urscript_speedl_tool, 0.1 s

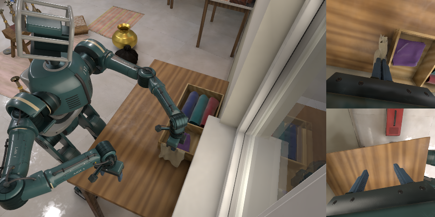R -165 953 421, 0 100 0, -95 0 31, 72. L 112 963 577, 0 100 -2, 40 2 92, 3. Base. Camera 1102, 5 76 65, 100 -6 0

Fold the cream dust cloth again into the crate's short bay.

speedl(in_tool([0.000, 0.000, 0.000, 0.00, 0.00, 0.00]), a=5) # right
rq_move(89) # right
speedl(in_tool([0.002, 0.053, 0.024, 0.06, 0.04, 0.00]), a=5) # left
rq_move(247) # left
set_base([0.000, 0.000, 0.00])
